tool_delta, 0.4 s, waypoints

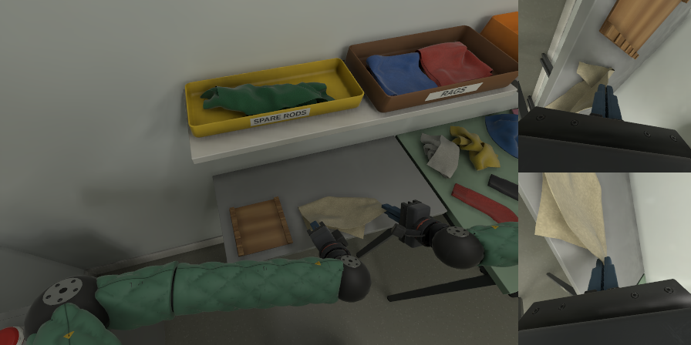R 363 682 287, -25 65 71, -8 -75 66, 2. L 144 678 233, -11 65 75, -53 -68 51, 2. Base. Camera 748, -2 85 52, 100 3 0

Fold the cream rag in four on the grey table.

R505539473519501502499 L483533474519505499498 B500500500
